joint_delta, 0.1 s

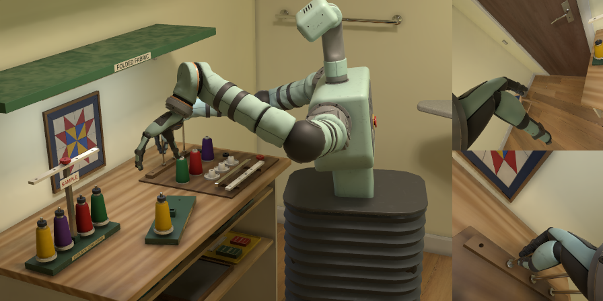R joints 60 41 -36 55 54 -74 65, 688 -352 83, 0 0 -100, 91 -41 0, 1, tips 13 31 105, 18 44 106, 4 46 105. L joints -9 103 42 104 114 -115 97, 409 522 394, 0 0 -100, -71 -71 0, 81, tips 13 10 103, 18 -89 104, 3 -90 105. Torso joints 245. Base. Camera -64 1917 948, 21 -92 -34, -98 -21 -3

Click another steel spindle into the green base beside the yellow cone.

R500501501504502495502499t501508497i499495497m500496499 B500500500
